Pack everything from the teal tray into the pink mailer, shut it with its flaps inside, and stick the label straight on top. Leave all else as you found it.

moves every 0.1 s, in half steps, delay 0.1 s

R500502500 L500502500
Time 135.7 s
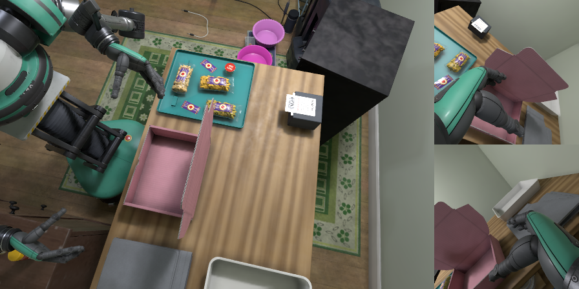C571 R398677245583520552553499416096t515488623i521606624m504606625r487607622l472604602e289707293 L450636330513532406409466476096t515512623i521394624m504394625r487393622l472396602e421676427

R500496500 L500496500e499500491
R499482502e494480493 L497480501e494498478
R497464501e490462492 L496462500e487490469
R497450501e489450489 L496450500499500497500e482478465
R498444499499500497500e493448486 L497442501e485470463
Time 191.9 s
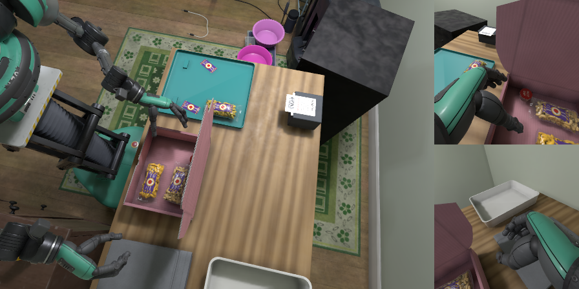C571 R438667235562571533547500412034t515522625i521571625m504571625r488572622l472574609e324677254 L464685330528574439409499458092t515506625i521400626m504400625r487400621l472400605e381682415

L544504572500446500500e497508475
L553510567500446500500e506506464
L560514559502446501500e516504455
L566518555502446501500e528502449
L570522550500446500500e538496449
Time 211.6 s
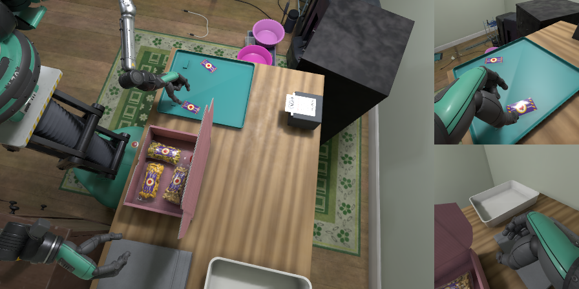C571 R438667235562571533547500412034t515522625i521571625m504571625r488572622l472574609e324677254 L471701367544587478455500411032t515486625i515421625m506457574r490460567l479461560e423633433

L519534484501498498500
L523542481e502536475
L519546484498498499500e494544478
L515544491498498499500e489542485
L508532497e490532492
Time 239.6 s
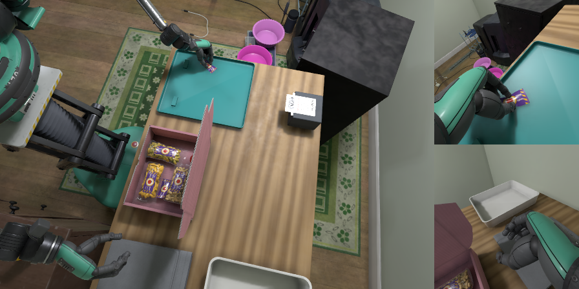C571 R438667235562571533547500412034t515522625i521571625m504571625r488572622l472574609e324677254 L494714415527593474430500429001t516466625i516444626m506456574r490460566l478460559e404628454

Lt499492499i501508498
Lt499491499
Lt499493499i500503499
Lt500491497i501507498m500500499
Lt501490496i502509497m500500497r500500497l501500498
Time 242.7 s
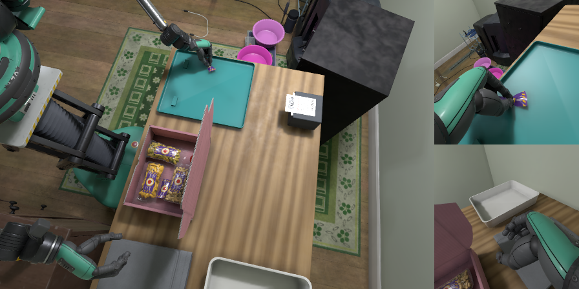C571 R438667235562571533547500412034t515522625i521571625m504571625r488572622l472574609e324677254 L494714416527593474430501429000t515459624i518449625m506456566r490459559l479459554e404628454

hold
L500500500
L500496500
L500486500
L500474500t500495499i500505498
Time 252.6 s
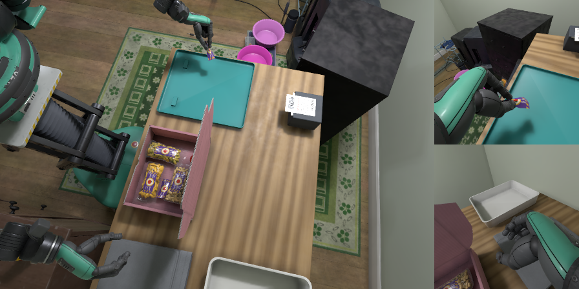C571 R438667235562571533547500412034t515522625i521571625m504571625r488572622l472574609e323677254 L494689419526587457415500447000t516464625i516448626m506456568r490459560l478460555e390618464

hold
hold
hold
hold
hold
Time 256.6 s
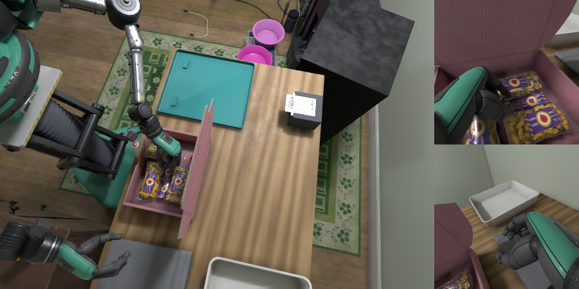C571 R438667235562571533547500412034t515522625i521571625m504571625r488572622l472574609e323677254 L459705295487579440402500521017t515475625i515431627m506456574r490459564l479462558e427644410

Li500497499r500500502l500500502
Li500501499
Li500501499r500501501l500500501
Lr500501501
hold
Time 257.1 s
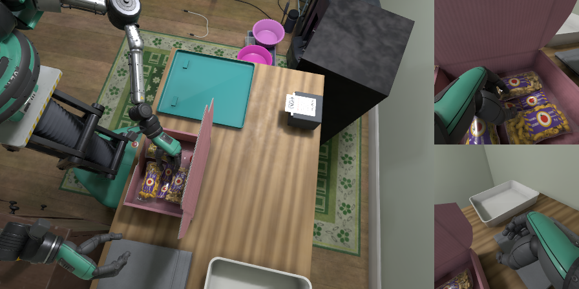C571 R438667235562571533547500412034t515522625i521571625m504571625r488572622l472574609e323677254 L459705295487579440402500521018t515477625i515431625m506456574r490460566l479461559e427644410

hold
hold
hold
hold
hold
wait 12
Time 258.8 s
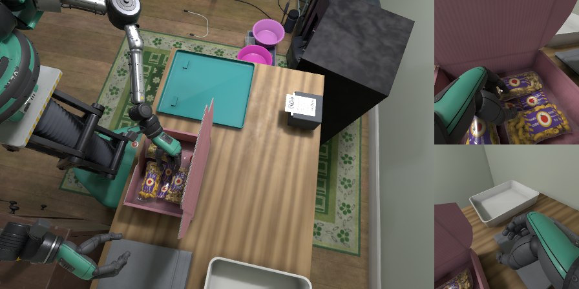C571 R438667235562571533547500412034t515522625i521571625m504571625r488572622l472574609e323677254 L459705295487579440402500521018t515477625i515431625m506456574r490460566l479461559e427644410

hold
hold
hold
L499496502
L500490504
L501478509e506480511
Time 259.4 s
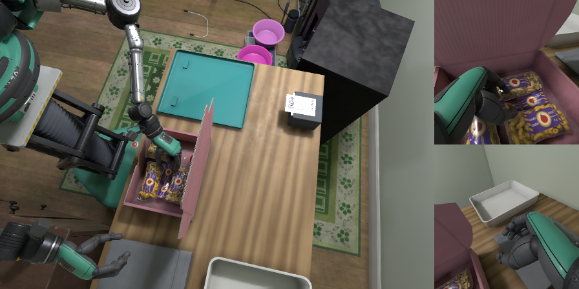C571 R438667235562571533547500412034t515522625i521571625m504571625r488572622l472574609e323677254 L459704295487579440402500521018t515477625i515431625m506456574r490460566l479461559e428644411

L501470513e508474516
L496458516e505470524
L491450518e504470528
L487448516e502472527
L485458515e503474525
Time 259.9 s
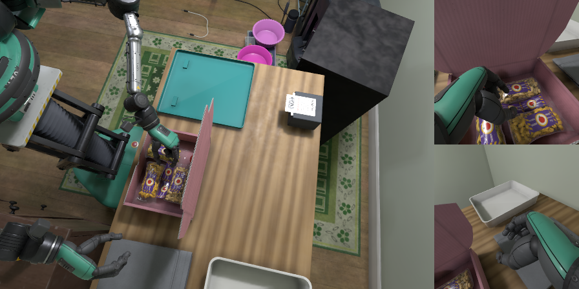C571 R438667235562571533547500412034t515522625i521571625m504571625r488572622l472574609e323677254 L458693299487579440402500521018t515477625i515431625m506456574r490460566l479461559e429637416

L487468512e501480518
L489478506e501484513
L492490503
hold
hold
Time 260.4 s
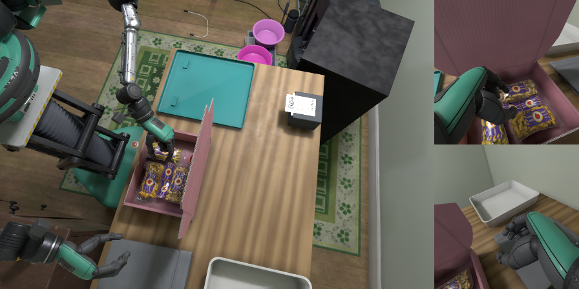C571 R438667235562571533547500412034t515522625i521571625m504571625r488572622l472574609e323677254 L455688301487579440402500522018t515477625i515431625m506456574r490460566l479461559e429634419

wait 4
Li500499500
Lt500504501i500493502m500500505r500500501
Lt500515502i500482502m499496523r499501515l501502506
Lt500527500i503473500m498473543r497485543l500498528
Lt500529498i504476498m496449544r496452553l497472546
Lt500521497i505482497m499444525r498440537l493442537
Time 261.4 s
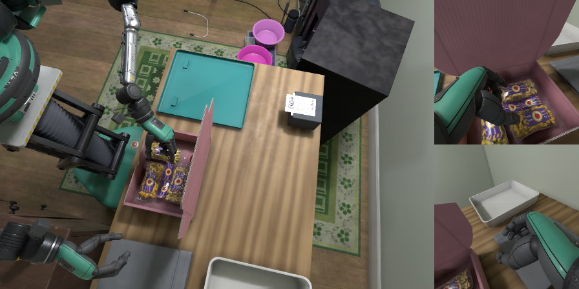C571 R438667235562571533547500412034t515522625i521571625m504571625r488572622l472574609e323677254 L455688301487579440402500522070t515502625i518403626m504431619r488445611l479458591e429635419

Lm500468506r500450511l493438512
Lm501484499r501479499l497466498
Lr500490498l499488495
Lr500495499l500495497
hold
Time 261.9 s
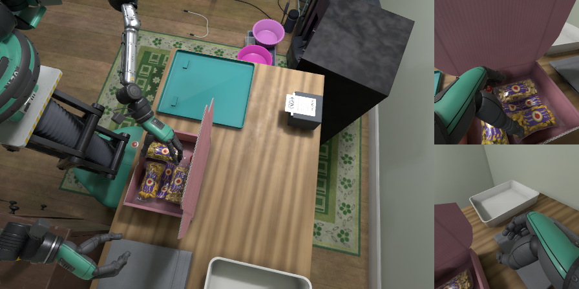C571 R438667235562571533547500412034t515522625i521571625m504571625r488572622l472574609e323677254 L455688301487579440402500522096t515512623i521395625m504394625r487394622l472397603e429635419

Ll500499500
hold
Ll500499500
hold
hold
R503502499500496500500t500502500r500499500l500499500 L505498509498500499500t500491502i500503501m500504500r500504500l500503502
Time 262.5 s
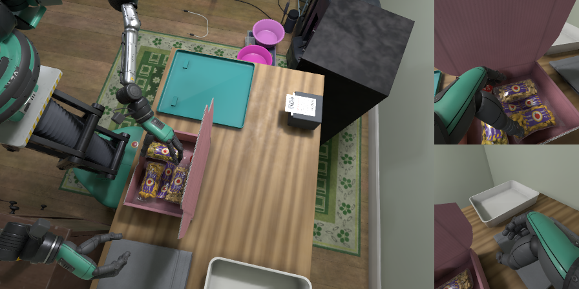C571 R438667235562571533547500412034t515522625i521571625m504571625r488572622l472574609e323677254 L455688301487579440402500522096t515512623i521395625m504394625r487393621l472397603e429635419

R504500500501492498500t501506499i500498500m500499500 L509492521497500501500t500486502i500509501m500509500r500509500l500507504
R510498497503488499500t500501500l500499500 L517484542495500502500t500484501i500512501m500512500r500512500l500510505
R514498497503482497500t500499500m500499500 L524476557493500501500t500489500i500510500m500512500r500512500l500510504
R520498498503476497500 L532468576491498501500t500490499i500509499m500512500r500512500l500510503e474464569
R522498498503472497500 L536462586490500503500t500488500i500509500m500512500r500512500l500510501
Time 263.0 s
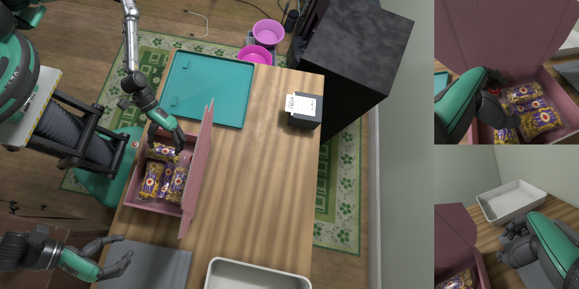C571 R441666235559569543558501419031t515524625i521570625m504570625r488571622l472573609e325675250 L460683312487576436402501521068t515493624i521411626m504410625r488410621l472411609e425630430

R523496496506468496500 L537460593490500503500t500486500i500510500m500512500r500512500l500512500
R523498496506468496500 L539460594490500503500t500488500i500511500m500512500r500512500l500512500
R524498495506468496500 L537458593490500503500t500492500i500511500m500512500r500512500l500505500
R526496495504470495500 L539460594490500503500t500498500i500505500m500505500r500505500l500505500
R526494494504470495500 L539462589490500503500t500498500i500506500m500504500r500504500
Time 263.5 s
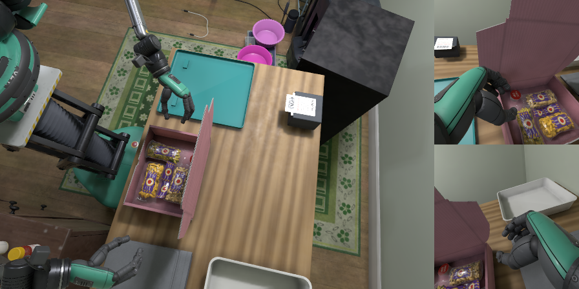C571 R448664234545564562580502440031t515524625i521570625m504570625r488571622l472573609e331670242 L471670338485569429402501521036t515478624i520426626m504428625r488428622l472426609e414619448

R530494495506470496500 L544464583490500503500t500498500i500503500m500501500
R541492491505468498500 L553464567490500504500t500501500i501501500m500501500
R555486488506468496500 L564464550488500504500t500496499i500503499m500502499
R570478481506468496500 L574466524488500502500t500499500i500501500m500501500
R582476479504468495500 L583470504490500503500i500501500
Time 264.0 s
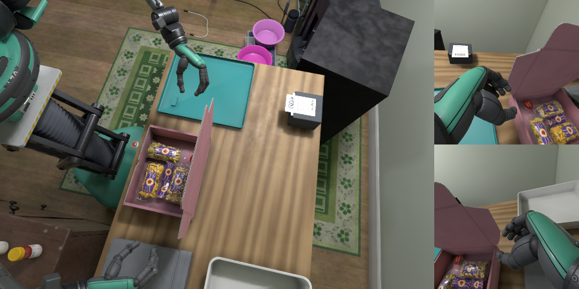C571 R458661233529560575593502463031t515524625i521570625m504570625r488571622l472573609e348664235 L484661351484562423402500521030t515475624i521430625m504430625r488429622l472427609e410615452

R583476482503474497500 L579476487490500503500t500501500
R574482489503480497500 L570482483493500501500t500501500
R554488496501488498500 L548488483496500500500
R534494501501494498500 L529492486
R516498502500498500500 L512498492
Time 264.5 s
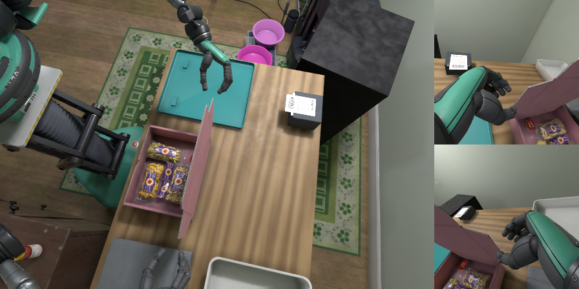C571 R474656230517557580598500479031t515524625i521570625m504570625r488571622l472573609e371653235 L500656347482558420402500522031t515476624i521430625m504430625r488429622l472427609e418619443

L503500497
hold
L500504500
hold
R500502504t500503499r500499500l500499500 L500502494t500498500i500502500r500501500l500501500
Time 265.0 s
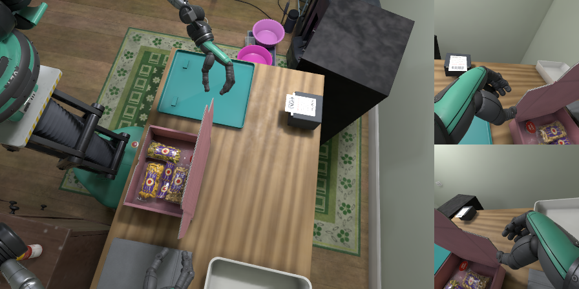C571 R475656231517558580598500479031t515524625i521570625m504570625r488571622l472573609e372652235 L500656346483558420402500521031t515476624i521430625m504430625r488429622l472427609e418619443

R502500516t500507499i500497500m500499500 L499498482t501493499i500504499m500502499
R505498530t500501500i500499500m500499500l500499500 L497496466t500499500i500501500m500501500
R506498544499502497500t500504500i500498500m500499500 L492494451i500499500
R508498549t500497500i500501500 L492494447497500501500
R507500546t500497500 L491498453
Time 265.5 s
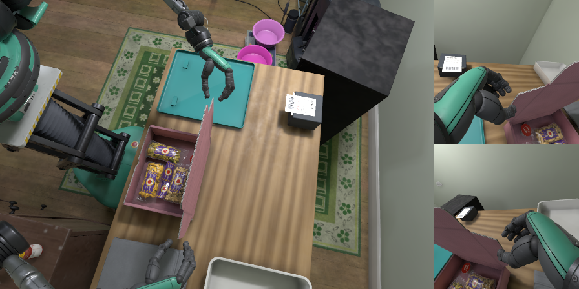C571 R476655240519558579598499478026t515527624i521568625m504569625r488570622l472572609e370656237 L499655336482557420402500521028t515474624i521431625m504431625r488430622l472428609e422618439

R507500535t500503500i500496500m500495500r500495500l500495500 L494502467t500496500i500505500m500505500r500505500l500505500
R504504521t500503500i500496500 L496502479i500505500
R502502512t500504500i500496500m500495500r500495500l500495500 L496502490t500496500i500505500m500505500r500505500l500505500
Rt500503500i500496500m500495500r500495500l500495500 Lt500496500i500505500m500505500r500505500l500505500
Ri500496500m500495500r500495500l500495500 L500500500i500505500m500505500r500505500l500505500
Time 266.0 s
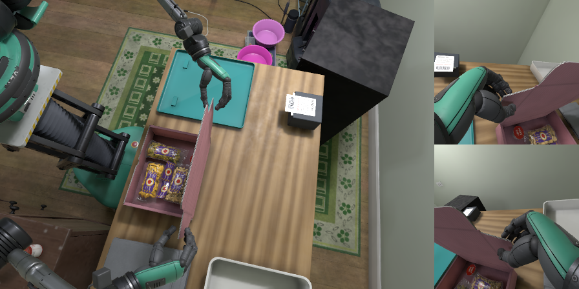C571 R477655244518558580598499478018t515530624i521563625m504563625r488563622l472566609e370657238 L498655332482557420402500521018t515470624i521437625m504437625r488437622l472434609e423617436

Rt500503500i500495500m500495500r500495500l500495500 Lt500497500i500505500m500505500r500505500l501505500
Rt500503500i500495500m500495500r500495500l500495500 Lt500496500i500505500m500505500r500505500l501505500
Rt500503500i500495500m500495500r500495500l500495500 Lt500496500i500505500m500505500r500505500l500505500
Rt500503500i500495500m500495500r500495500l500495500 Lt500496500i500505500m500505500r500505500l500505500
Rt500504500i500495500m500495500r500495500l500495500 Lt500496500i500506500m500505500r500505500l500505500
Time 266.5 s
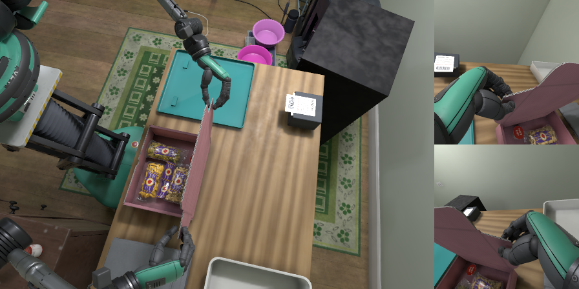C571 R477655244518558580598499478005t515535624i521555626m504555626r488555622l472557609e370657238 L498655332482557419402500521003t515464624i521446626m504446625r488445622l472443609e423617436

R500502500i500495500m500495500r500495500l500496500 Lt500496500m500504500r500504500l500505500
Rt500504501i500496500m500500499 Lt500498499i500501499m500500499r500506500l500506500
Rt500501500i500499499m500499499r500497500l500497500 Lt500494498i500502499m500501499
Rt500505498i500497499m500498499l500495500 Lt501489496i500504498r500502499
Rt501510496i499495498m500496499r500497499 Lt501488496i499505498m500502499r501504498
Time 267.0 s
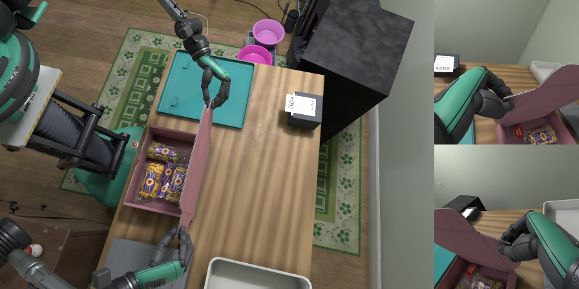C571 R477655244518558580598499478000t515537624i521552626m504552625r487551623l472550609e370657238 L498654332482557420402500521000t515463624i521449625m504448625r487449622l472450609e423617436

Rt501512496i499494498 Lt501488496i499505498m500503499l500501500
Rt501511496r501497499 L500502500500498500500r501503499
R497502501501506503500t501512496i500494498m500496499 L497502501502494501500i500505498e499470502
R493502501501510503500 L494502500502490501500e499458502
R490502503500514500500t501511496 L492504499501486498500
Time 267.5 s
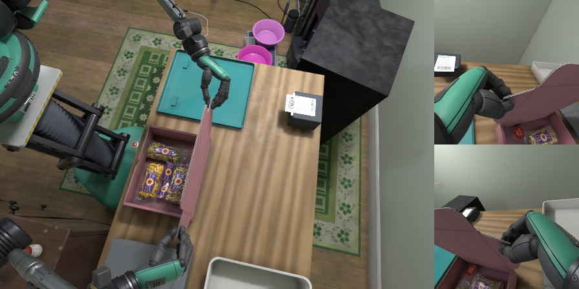C571 R477655244521558579597500475000t515538624i521551626m504551626r488551623l472549609e369658238 L498654332485557419402500518000t515463624i521449625m504449625r488449622l472451609e424612436

R490502504500514500500 L489502500500486500500
R491502505502514501500e486510498 L485504500501488503500e497454497
R491502505502514501500e478512500 L486506498501488503500e495492507
R489502506502518501500 L483506495501484503500e490534520
R483504510502528501500 L480504496500474500500e484564528
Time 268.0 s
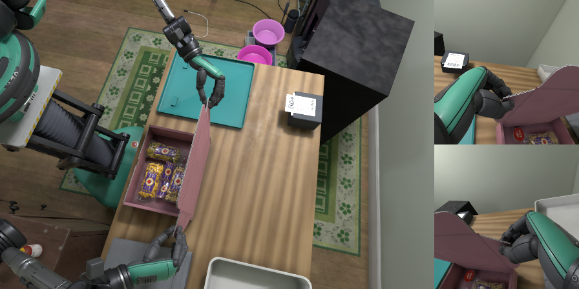C571 R475655244532558575592500460000t515537624i521550625m504551626r488552623l472549609e362662238 L495655333497558419400499503000t515463624i521449625m504448625r488448623l472451609e422607438

R479504515502536501500 L476504495501464498500e487568521
R475504518502538501500 L475502492499460497500
R476504521503538499500i500497499r500494497 L472504489498460499500
R478504523503538499500 L470502488496462500500m501504498r501506497
R478504528503538499500 L469504485496462500500
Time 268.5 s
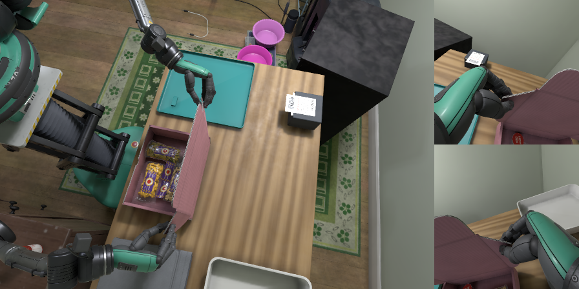C571 R470656246554557562576500435000t514537624i521551625m503552626r486552623l472549609e350669240 L490655333522558421404500473000t514462624i521449625m504448625r487447623l472451609e420619441

R476506527503538499500 L467504485496462498500
R475506529504538500500 L466504482498460499500
R476508527504538500500t503511497i499494498m501496498 L466504482498460499500t502490497r500503498e530512452
R478508528503538497500 L466506482498462499500
R477510530502538496500 L468506483496462498500
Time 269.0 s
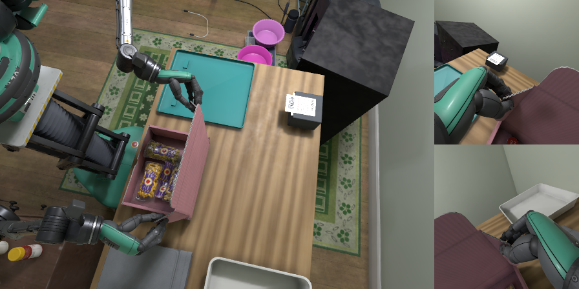C571 R464656252574555539547500412000t516538624i521552626m504551626r487550622l472549609e345677252 L483656331550555434420501440000t515462624i521448625m505448625r487449621l472451609e426624432

R476512531503538499500 L467508480496462498500e525540433
R476514531503538499500i499492497r501498499 L465510479497462497500e520554426
R474516532503538497500 L462514478497464497500i499507497r501501500e512562423
R470522535502534494500 L457518478497464497500e506562422
R463528539503530493500 L452524480496470494500e496568431
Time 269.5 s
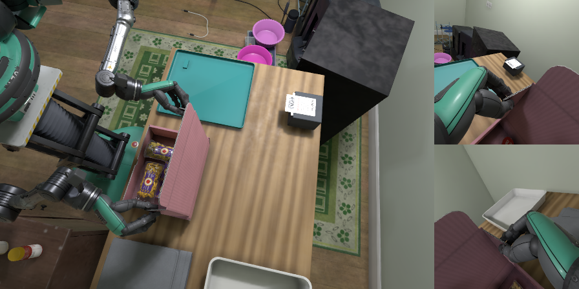C571 R458658257584552517519500402000t516538624i521553626m504552626r487549621l472549609e343684268 L476658328569552450441500419000t515462624i521447625m505448625r488449621l472451609e430636415

R456536538503520493500t500511496i499492497m500495497r500501500 L444532484494478493500e483574447
R453546535504512491500t500510496r500499500 L442542489495488491500e470578468
R451552530502504490500 L443550496493494491500e460576488
R452560523503500488500e405490511 L445556501493500491500e454576503
R455566516503498488500t499509497e404482506 L450562506493502491500e447572513
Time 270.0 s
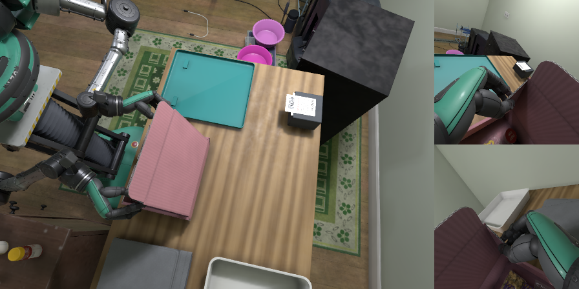C571 R445669264591541507508500400000t517538624i521555627m504551625r488547621l472549609e325684276 L461668327579542455450500413000t516462624i521445626m505448625r488450621l472451609e422654408

R459568509502498490500e412478509 L456566508495502491500e441568517
R464566505502498490500e424476512 L465566512495502491500e438560520
R471560501501498492500 L473558513496500494500e444550520
R481548499502498494500 L482546512497500497500e458534517
R492532499 L491530507e474518511
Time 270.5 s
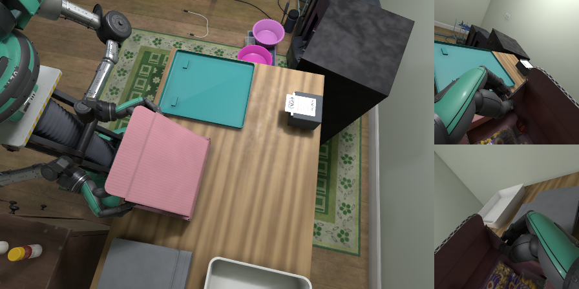C571 R437680264594534508509500400000t516538624i521554626m504551625r488547621l472549609e307679279 L454679330581534453450500413000t516462624i521446626m505449625r488450621l472451609e409668413

hold
R502510501500500500500 L500508500
L501506498502500501500
hold
Rt499510497i500491497
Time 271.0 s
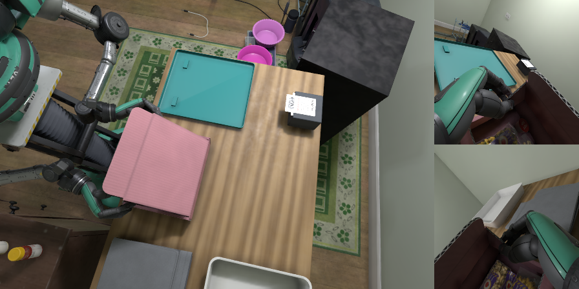C571 R436681264594533508508501400000t516538624i522553626m504551625r488547621l472549609e306679279 L453681330582534453450500413000t516462624i521446626m505448625r488450621l472451609e407669413

hold
Lt500493498i500507498m500503499
Lt500497499i500503499m500501499
Lt500501500i500499500m500499500
Lt500501500m500499500r500498500l500498500
L502506501t500502500i500498500m500498500r500497500l500497500
Lt500503500i500498500m500498500r500497500l500497500
Lt500505500i500495500m500494500r500494500l500495500
Lt500507500i499491499m500488500r500491500l500488500
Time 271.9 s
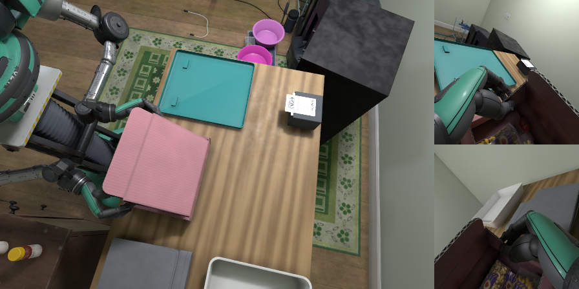C571 R436681264594533508508501400000t516538624i522553626m504551625r488547621l472549609e306679279 L453681330581534453450500413009t516466624i521441626m504443625r488446621l472447609e407669413

Li499491498m500488499r500491500
Lr500492500
Li500499500m500499500l500494500
L495498502499502497500t499500500i501502501m500502501
L488494504496504494500m500503501e487508510
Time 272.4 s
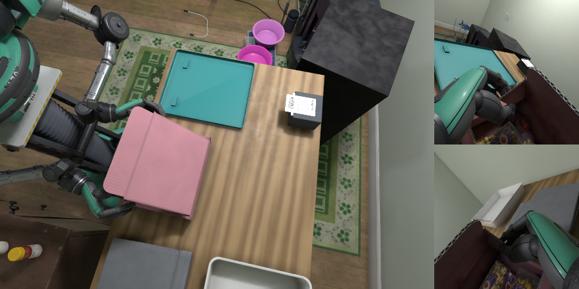C571 R437681264594533508509501400000t516537624i522552626m504551625r488547621l472549609e306679279 L453681330581534453450500413023t516471624i520433625m504433625r488435621l472434609e407669414

L477486508491506490500e475514520
L467480512488508487500i500501500e464514529
L464474524489514485500e459506552
L467474538491522485500e450494579
L475478550497528486500e449476602
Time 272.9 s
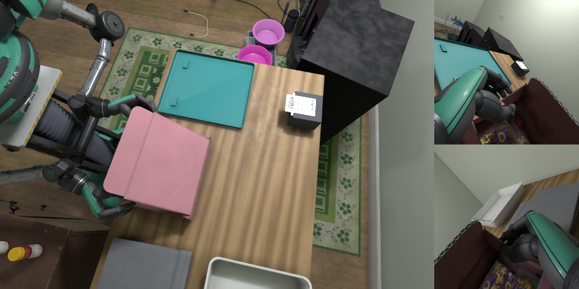C571 R437682264594533508509501400000t516537624i522552626m504551625r488547621l472549609e306679279 L445675335579521442441500420021t515471624i521435625m504435626r488435621l472433609e398671425

L484480556505530487500t500503500i500498500m500498500r499498500l501498500e462450610
L486482550517530485500t500505500i500495500m500495500r499495500l501495500e480436598
L484484539525526480500e490434578
L476482521533520472500l500497500e494454547
L471478503536514465500e497476523
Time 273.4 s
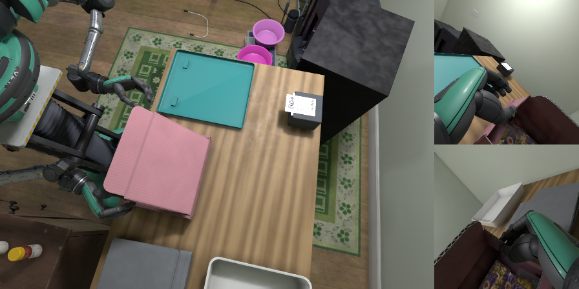C571 R437682264594534508509501400000t515537624i522552626m504551625r488547621l472549609e306679279 L441670345567521428425518436030t515475624i521431625m504431626r487430621l473428609e392657446

L466476484537512461500e503496503
L465474469538512459500
L468472452538512459500
L471472438537512461500
L472470430537512461500
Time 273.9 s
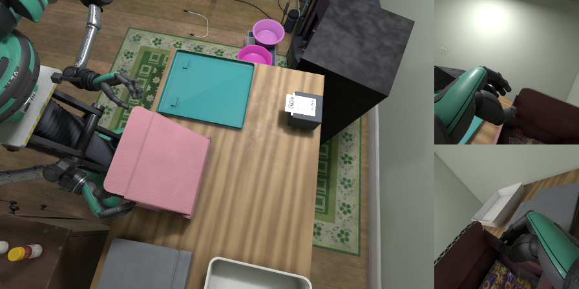C571 R437682264594534508509501400000t515537624i522552626m504551625r488547621l472549609e306679279 L432663338566522429433561457031t515476624i521430625m504430626r487430621l473428609e394660443

L472470426537512461500e529520456
L475470418535512462500
L480472412534512464500
L485474405531510467500
L491476401529508471500e536520422
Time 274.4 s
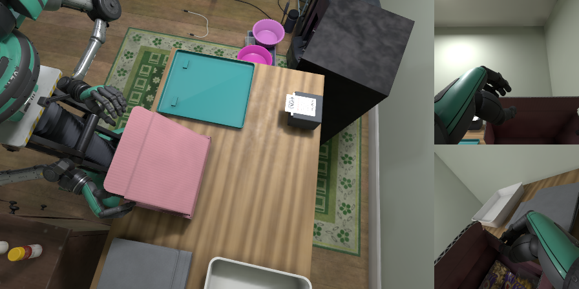C571 R437682264594534508509501400000t515537624i522552626m504551625r488547621l472549609e306679279 L426655317567523430455588487031t515476624i521430625m504430626r487430621l473428609e401666429

L496480403525508476500e536514422
L499486413519508480500e531508429
L501492435514506486500e522506446
L500494457510504491500e514502465
L502498479e508500481
